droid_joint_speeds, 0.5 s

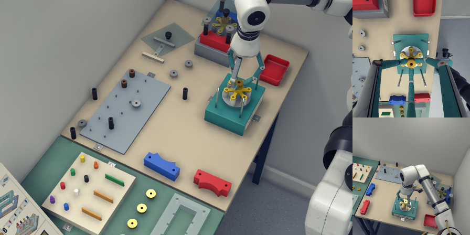R joints 106 71 -87 113 -82 101 70, 437 -301 121, 0 0 -100, -89 46 0, 21, tips 0 -17 198, 15 8 198, -14 8 199. Torso joints 280. Base. Camera 48 793 1439, 29 -53 -80, -85 -52 4

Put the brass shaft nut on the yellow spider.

[-0.04, 0.00, 0.05, 0.00, -0.01, 0.01, 2.16, 0.97, 0.000, 0.000, 0.000, -0.002, 0.000, 0.000, 0.000, 0.000, 0.000, 0.000, 0.000, 0.000, 0.000]
